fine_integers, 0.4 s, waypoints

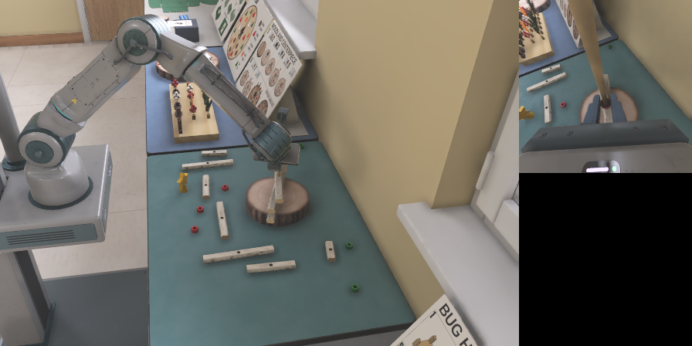R 640 -64 162, 25 66 -71, 94 -35 0, 18. Camera 384 -1111 910, 15 79 -59, 98 -18 2
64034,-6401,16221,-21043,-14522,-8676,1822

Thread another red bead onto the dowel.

64068,-6454,12602,-21129,-14512,-8606,3222
